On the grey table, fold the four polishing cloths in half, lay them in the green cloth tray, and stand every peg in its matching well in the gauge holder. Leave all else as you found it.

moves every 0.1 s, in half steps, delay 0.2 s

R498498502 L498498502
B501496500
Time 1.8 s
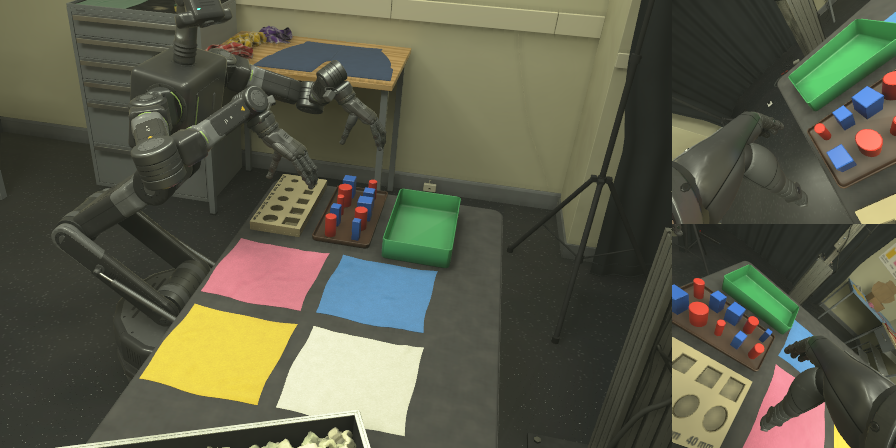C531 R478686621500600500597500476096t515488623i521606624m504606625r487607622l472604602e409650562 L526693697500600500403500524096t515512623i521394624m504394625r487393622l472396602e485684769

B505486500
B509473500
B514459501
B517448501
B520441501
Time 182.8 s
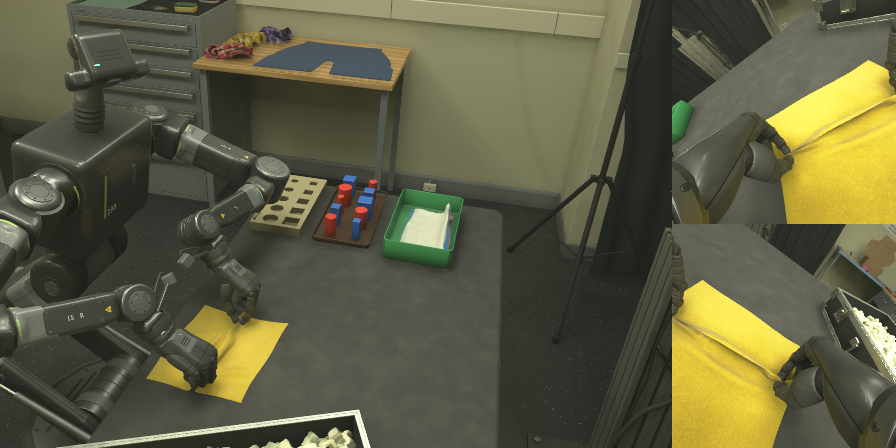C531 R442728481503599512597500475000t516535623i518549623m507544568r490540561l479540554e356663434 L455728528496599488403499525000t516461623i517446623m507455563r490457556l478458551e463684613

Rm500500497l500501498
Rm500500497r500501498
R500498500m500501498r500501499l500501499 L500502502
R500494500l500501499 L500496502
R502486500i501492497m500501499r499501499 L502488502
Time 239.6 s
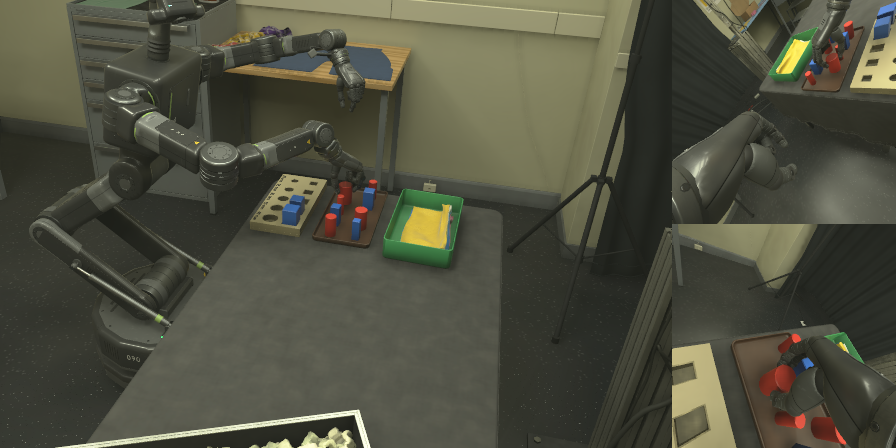C531 R515714668500600500589500545034t515521624i524570625m506570625r490541557l478542551e434670606 L516686756500600500436500577016t515475624i516432626m506456574r490460566l479461560e441659820

R491442494500498500500
R481438488
R465448479500494500500
R455468470500492500500
R448486464500492502500
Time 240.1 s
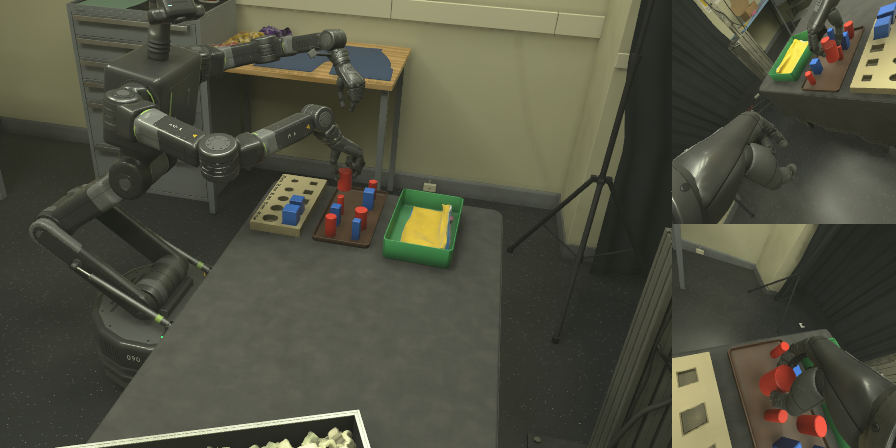C531 R512701666500600500588500547034t515521624i524570625m506570625r490543556l478542550e432664602 L516686756500600500436500577016t515475624i516432626m506456574r490460566l479461560e441658820

R443494463500492502500
R439496461500490500500
R434496458500488500500e452500446
R432498455500488500500e446498446
R429498453500488502500
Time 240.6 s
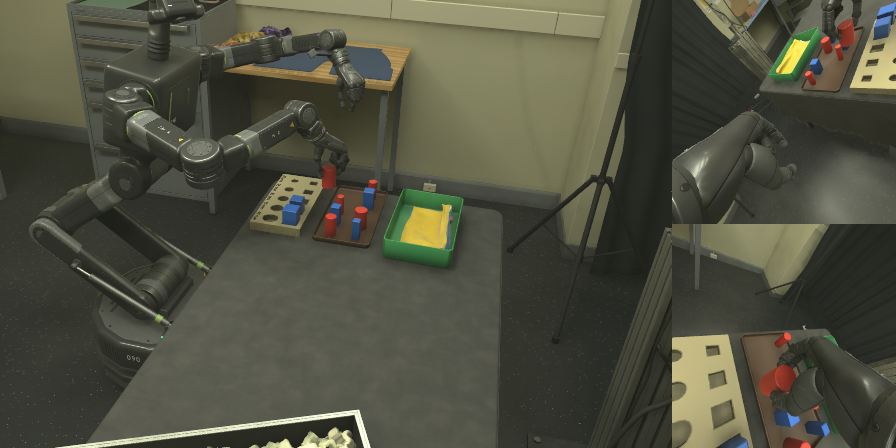C531 R499699658500600500585500553034t515521624i524570625m506570625r490543556l478542550e422665589 L516686756500600500436500577016t515475624i516432626m506456574r490460566l479461560e441659820

R429496453500488502500
R429498453500488502500
R432498455500488500500
R432498455500488500500
R434498458500488500500
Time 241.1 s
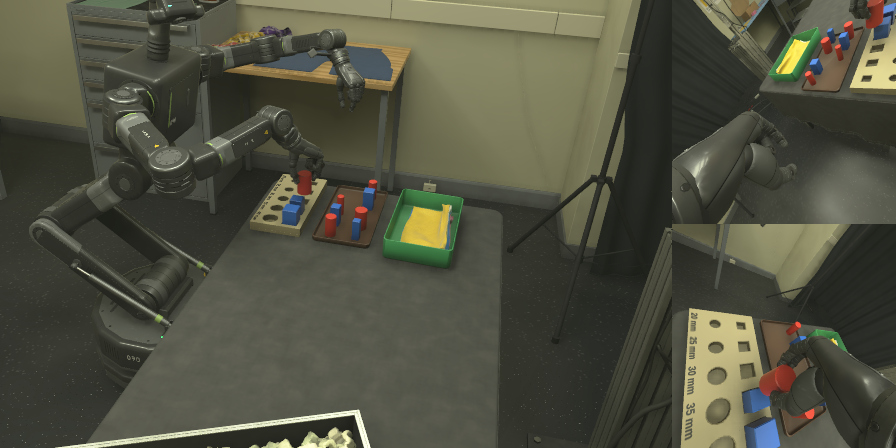C531 R480699646500600500578500562034t515521624i524570625m506570625r490543556l478542550e406665577 L516686756500600500436500577016t515475624i516432626m506456574r490460566l479461560e441659820

R439498459500490502500
R446504464500490502500
R453512469500492502500
R465526477500494500500
R474536485500496500500
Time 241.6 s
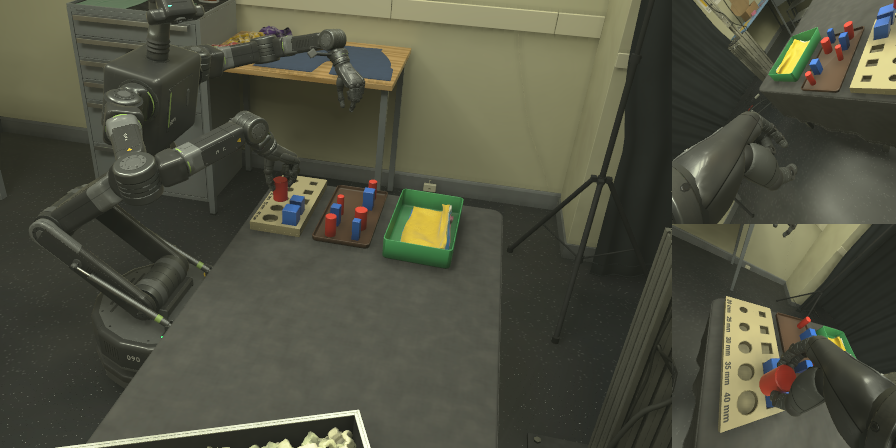C531 R466701636500600500572500569034t515521624i524570625m506570625r490543556l478542550e390665569 L516686756500600500436500577016t515475624i516432626m506456574r490460566l479461560e441659820

R486540493
R493534497
R498524500
R500518498e500500500
hold
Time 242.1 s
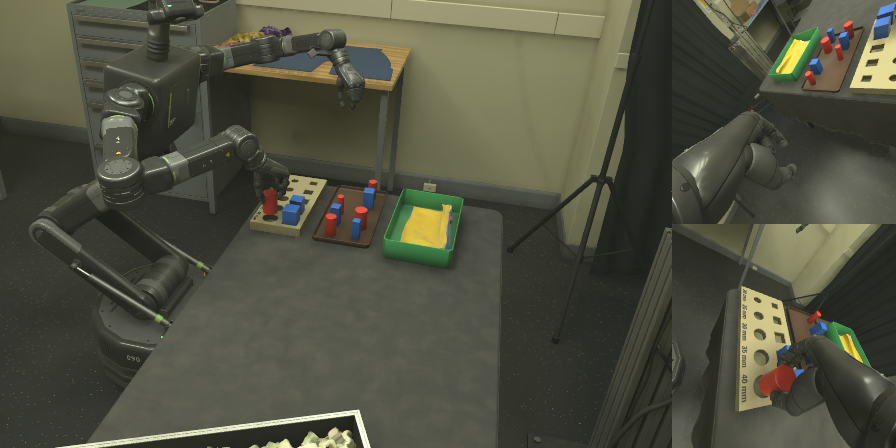C531 R462709634500600500571500570034t515521624i524570625m506570625r490543556l478542550e385667568 L516686756500600500436500577016t515475624i516432626m506456574r490460566l479461560e441659820

hold
R498496500
hold
R498498500
R498500500
R496504503
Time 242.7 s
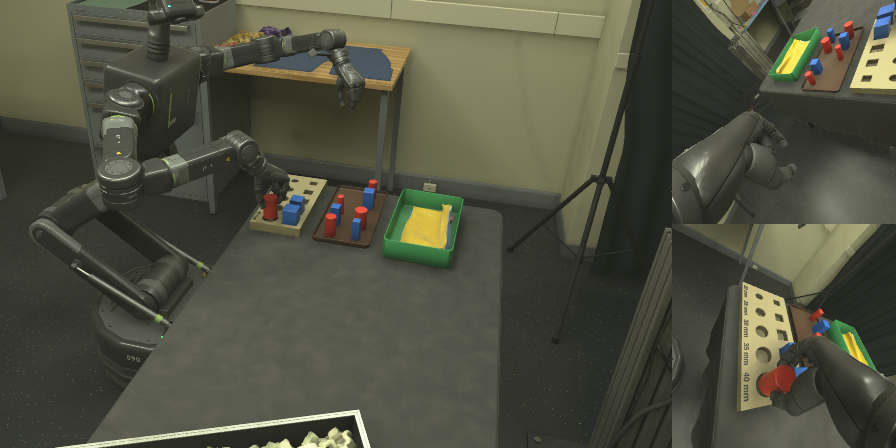C531 R462711634500600500571500570034t515521624i524570625m506570625r490543556l478542550e385667568 L516685756500600500436500577016t515475624i516432626m506456574r490460566l479461560e441659820

R497508505
R496510503
R498510500
R498510498
R498510500
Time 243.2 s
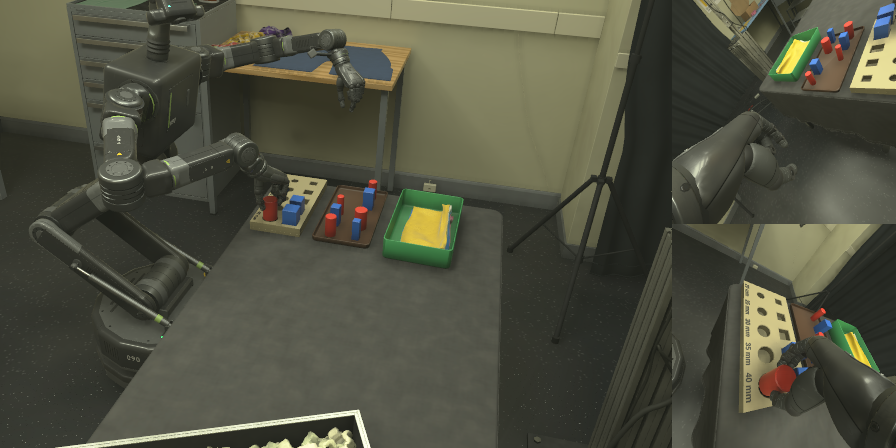C531 R462714634500600500571500570034t515521624i524570625m506570625r490543556l478542550e385668568 L516686756500600500436500577016t515475624i516432626m506456574r490460566l479461560e441659820

R498508500
R498508500
R498508500
R498510500
R498510500
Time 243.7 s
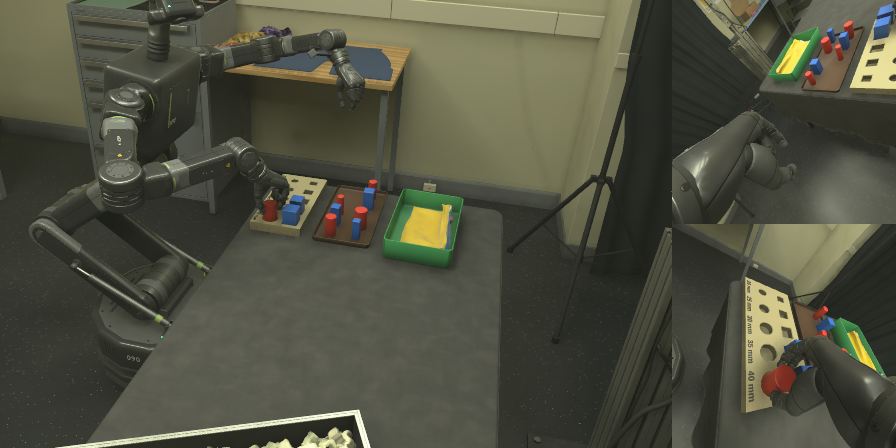C531 R462717635500600500571500570034t515521624i524570625m506570625r490543556l478542550e385669569 L516686756500600500436500577016t515475624i516432626m506456574r490460566l479461560e441659820

R498508500
R498498500
hold
hold
hold
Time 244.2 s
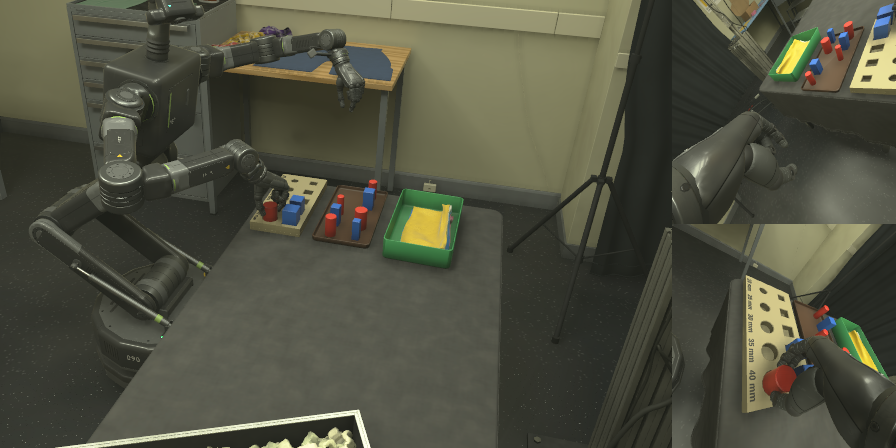C531 R462717635500600500571500570034t514521624i524570625m506570625r490543556l478542550e385669569 L516686756500600500436500577016t515475624i516432626m506456574r490460566l479461560e442659820

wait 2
Rt502512498i500495499m500495499
Rt501504500i500498500m500498500
Rt500499500i500501500m500501500
Rt500499500
Rt500499500i500502500m500502500
Rt500498500i500503500m500502500
Rt500495500i500506500m500506500r500499501l500500501
Rr500498504l500498504
Rt501498500r500499503l501497504
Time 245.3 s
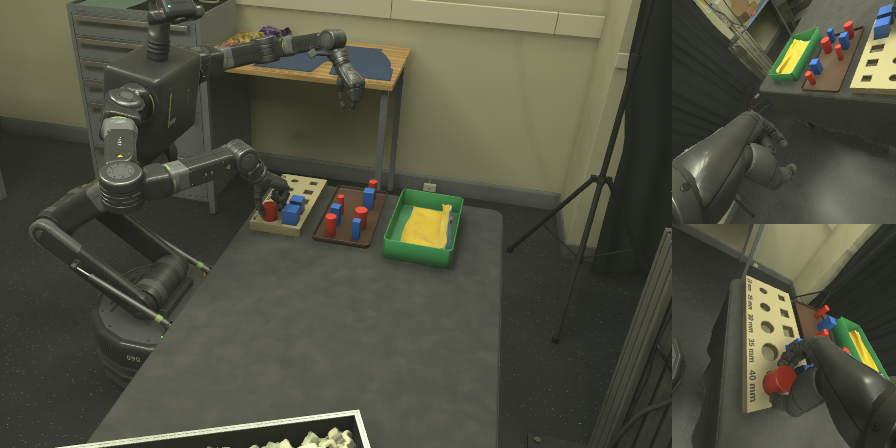C531 R462717635500600500571500570042t514517624i524575625m506574625r490543556l478542551e385669569 L516686756500600500436500577016t515475624i516432626m506456574r490460566l479461560e441659820

Rr500499506l500499504
Ri500501500l500500502
Rl500500502
Rr500500502
Rr500500502l501500502
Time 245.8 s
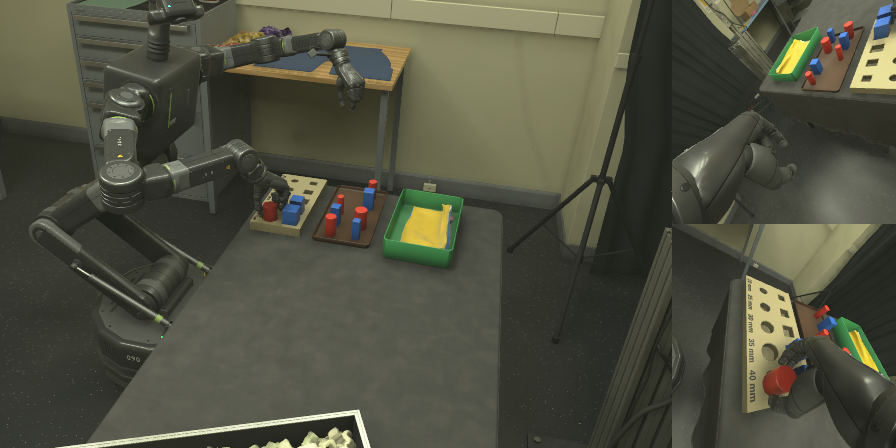C531 R462717635500600500571500570048t515515624i524578625m506578625r490541564l478539557e385669569 L516686756500600500436500577016t515475624i516432626m506456574r490460566l479461560e441659820

Rr500500502
Rl500500502
R498494498t500501500r500499501
R498486498l500500501
R498476498
R498468500
R502464500
R506464501
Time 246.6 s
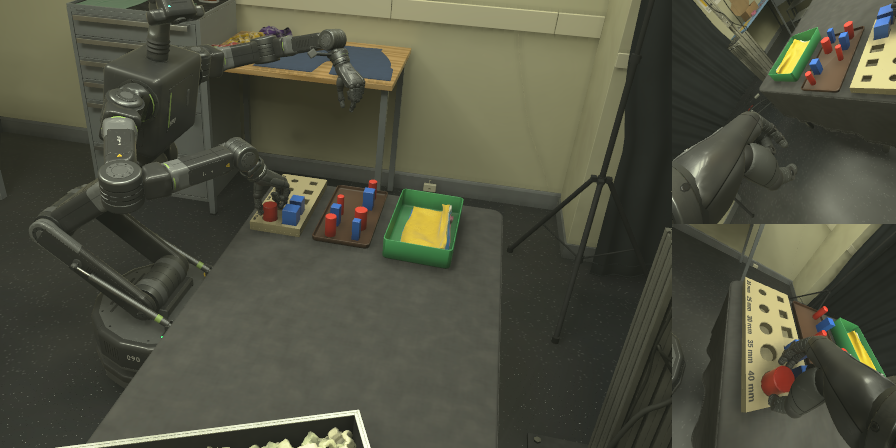C531 R462714634500600500571500570047t515516624i524578625m506578625r490540566l478539559e385668568 L516686756500600500436500577016t515475624i516432626m506456574r490460566l479461560e441659820

R522464500500502500500
R547464501500506500500
R567472501500508500500
R574482501500510500500
R574492501500510500500
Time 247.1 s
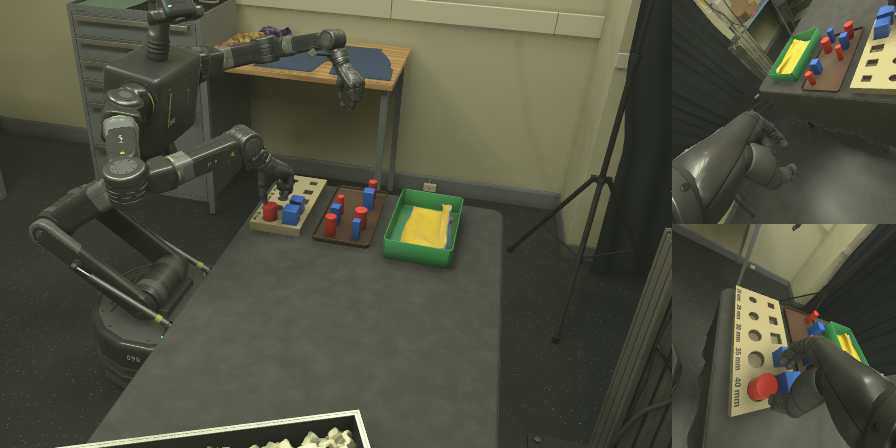C531 R469706635500600500573500569047t515516624i524578625m506578625r490540566l478539559e393667571 L516685756500600500436500577016t515475624i516432626m506456574r490460566l479461560e441659820

R571496500500510498500
R573498499500508498500e555496528
R573498499500508498500
R573498499500510498500
R573498499500510498500
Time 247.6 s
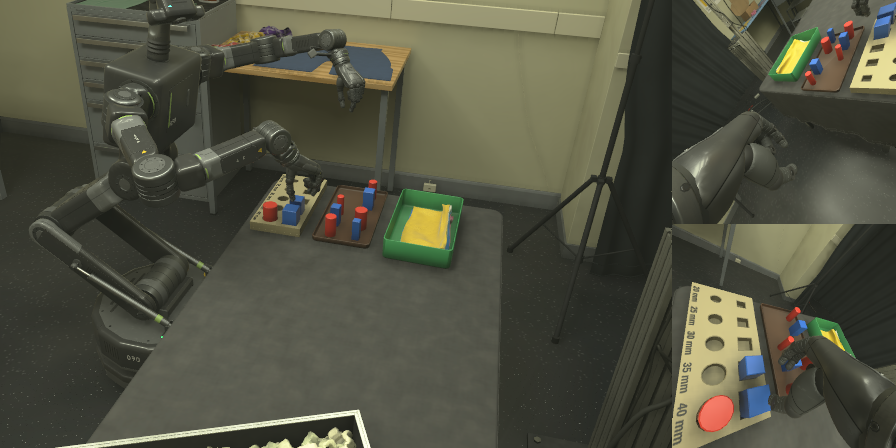C531 R488704635499600500578500563047t515516624i524578625m506578625r490540566l478539559e407667578 L516686756500600500436500577016t515475624i516432626m506456574r490460566l479461560e441659820

R573496499500510498500
R571496500500508500500
R571498500500508500500
R574502501500510498500
R574510501500510498500
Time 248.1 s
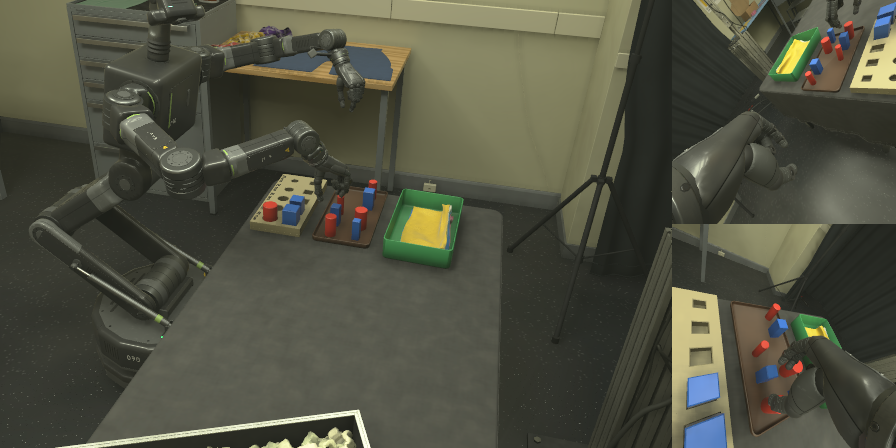C531 R507704635499600500583501556047t515516624i524578625m506578625r490540566l478539559e420667588 L516685756500600500436500577016t515475624i516432626m506456574r490460566l479461560e441659820

R571520500498510498500
R559530498
R535534499500504498500e523506534
R514536497
R502534498
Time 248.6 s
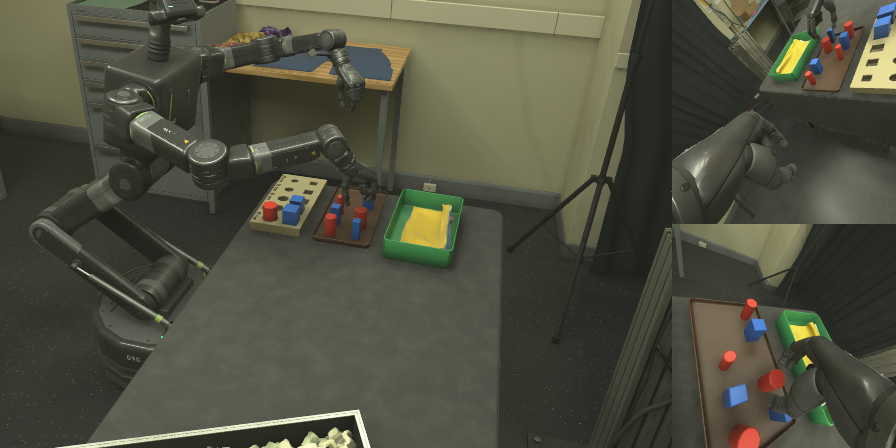C531 R524709635499600500586501551047t515516624i524578625m506578625r490540566l478539559e431668600 L516686756500600500436500577016t515475624i516432626m506456574r490460566l479461560e441659820

R498534498
R498526498
R500518498
hold
hold
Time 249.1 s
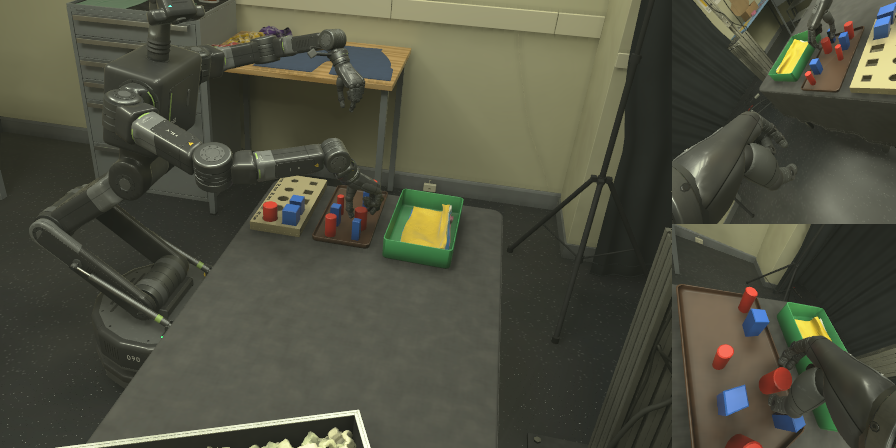C531 R526718635499600500587500550047t515516624i524578625m506578625r490540566l478539559e431671601 L516686756500600500436500577016t515475624i516432626m506456574r490460566l479461560e441659820

hold
Rt500505500i500495500m500495500
hold
Rt500505500i500495500m500495500
Rt500504500i500495500m500495500
Rt500504500i500495500m500495500
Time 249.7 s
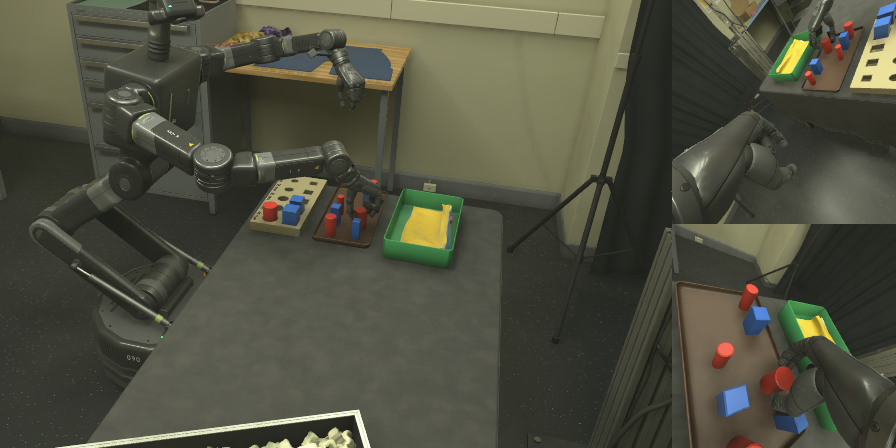C531 R526718635500600500587500550039t515520624i524574625m506573625r490540566l478539559e431671601 L516686756500600500436500577016t515475624i516432626m506456574r490460566l479461560e441659820

Rt500504500i500495500m500495500
Rt500499500i500495500m500495500
Rt500502500i500499500m500499500
Rt501509498i499497499m500498499r500500498l501500499
Rt501516497i499496499m500496498r500500497l501500497
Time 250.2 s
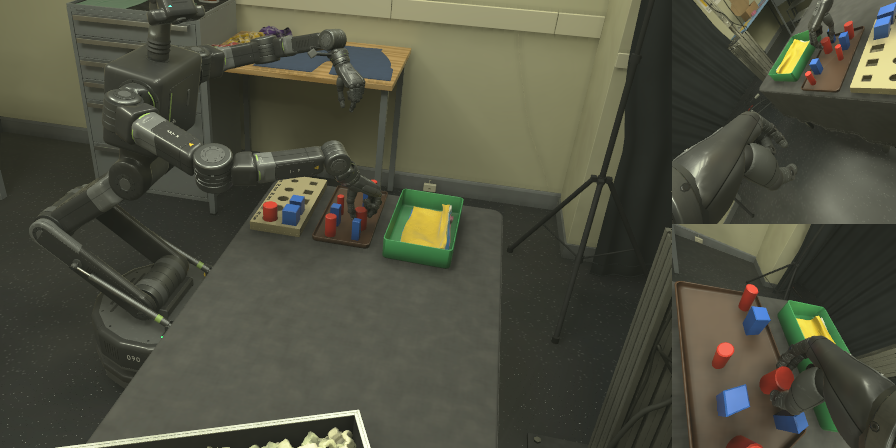C531 R526718635500600500587500550031t515521625i524568626m506567626r490540566l478539559e431671601 L516686756500600500436500577016t515475624i516432626m506456574r490460566l479461560e441659820

Rt501516496i499494498m500494497r500500497
Ri499492498m499493497r500500497l500500498
Rm499492498r500500497l500500498
Rr500500497l500501498
Rm500493498r500500497l501501498
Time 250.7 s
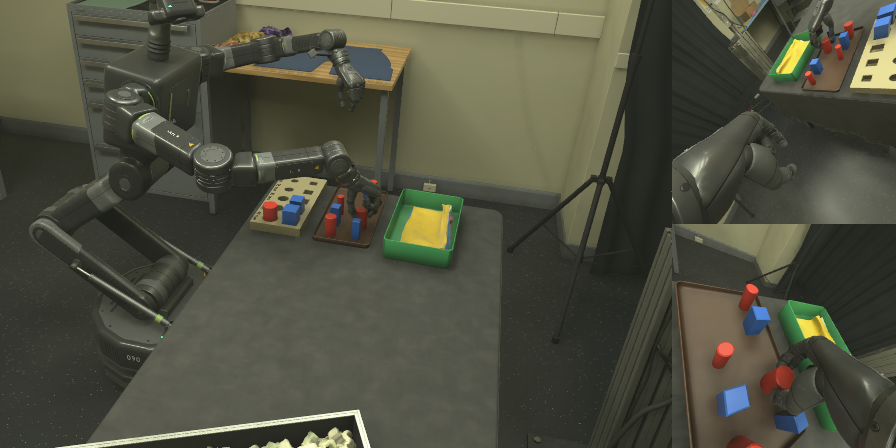C531 R526718635500600500587500550028t515524624i524568625m506567625r490540561l479540555e431671601 L516686756500600500436500577016t515475624i516432626m506456574r490460566l479461560e441659820

hold
Rr500501498l500501498
hold
R496490499
R496482499r499501498l500501498
R498472498
R498466498
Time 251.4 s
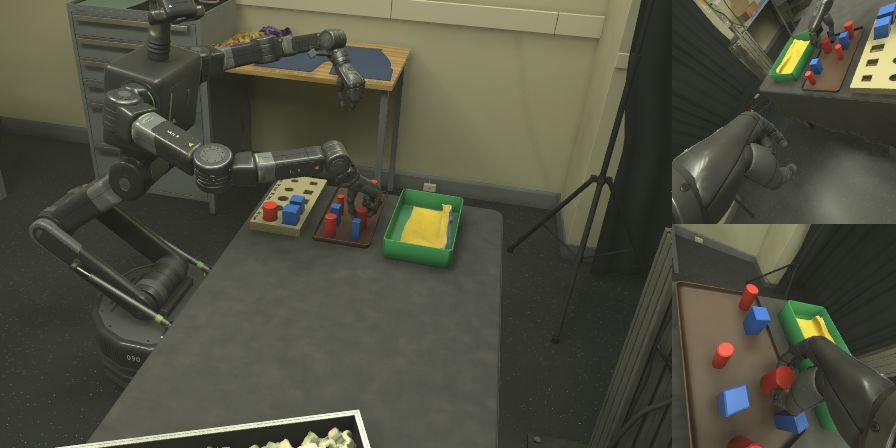C531 R526718635499600500587500550028t515524624i524568625m506567625r490541558l479541552e431671601 L516686756500600500436500577016t515475624i516432626m506456574r490460566l479461560e441659820

R498458500r500502499
R498452498
R490442500
R478436502
R463448508e482476471
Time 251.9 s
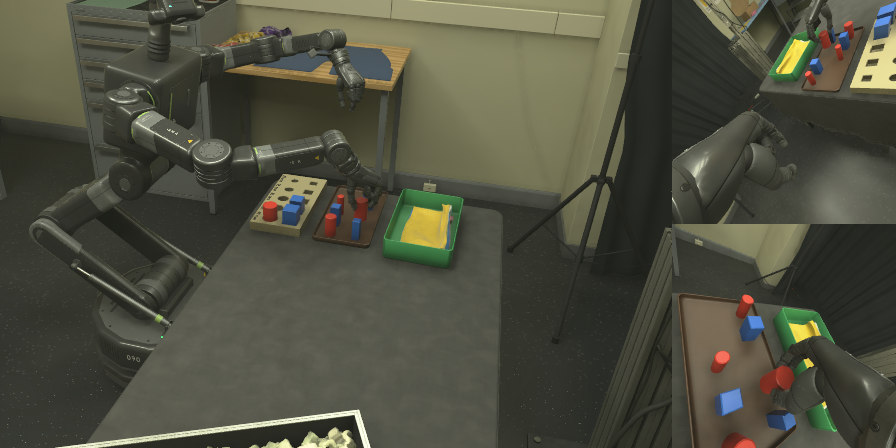C531 R526709635500600500587500550028t515524624i524568625m506567625r490543556l478542550e431666600 L516686756500600500436500577016t515475624i516432626m506456574r490460566l479461560e441659820

R451466510
R441484512
R435494513
R429498514
R427498515
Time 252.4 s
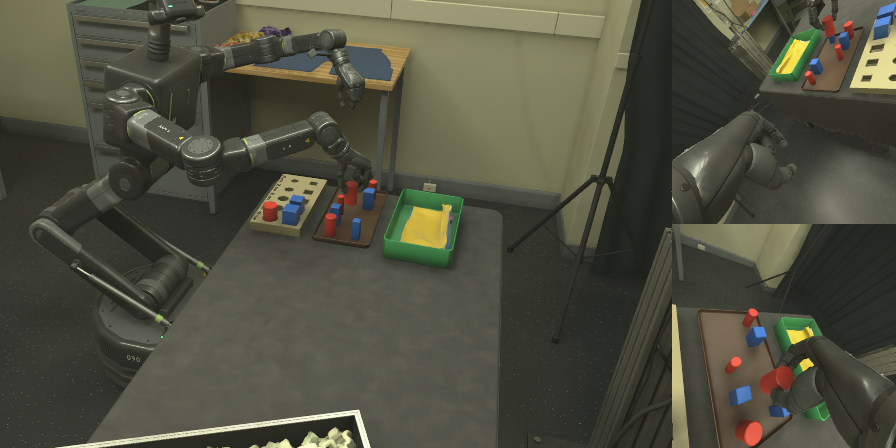C531 R515699637500600500587500550028t515524624i524568625m506567625r490543556l478542550e424664591 L516686756500600500436500577016t515475624i516432626m506456574r490460566l479461560e441659820

R422498516500500500500t500514497
R420498516e458498464
R418498517e459496468
R418498519e461496471
R420498518
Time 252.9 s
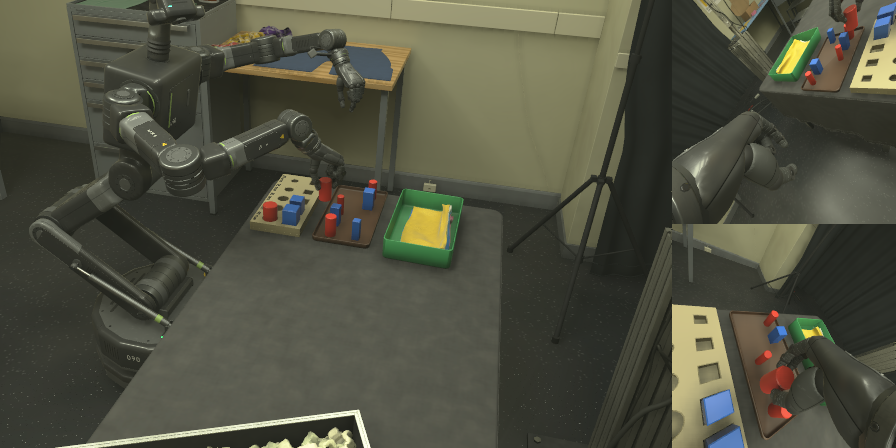C531 R494700642501600500587500550028t515524624i524568625m506567625r490543556l478542550e413664581 L516686756500600500436500577016t515475624i516432626m506456574r490460566l479461560e441659820

R420500516
R426498515
R429498514
R438502515
R443512512
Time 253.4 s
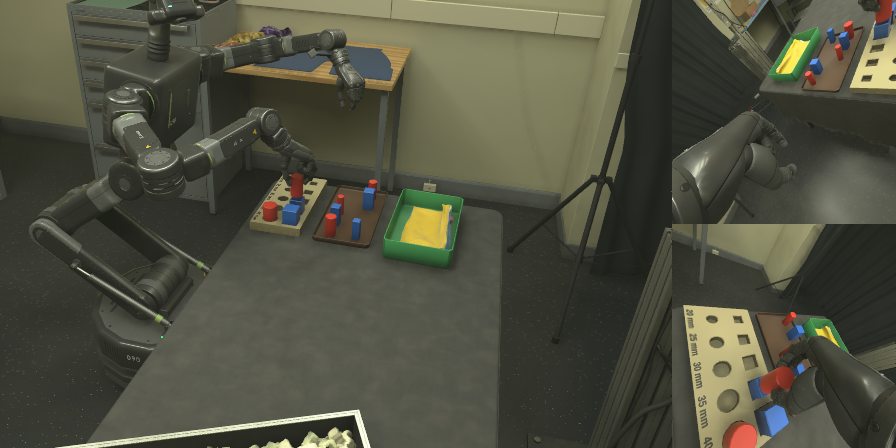C531 R477700646501600500587500550028t515524624i524568625m506567625r490543556l478542550e403664575 L516686756500600500436500577016t515475624i516432626m506456574r490460566l479461560e441659820

R457526509
R471536506
R484538503
R492534502
R498526498
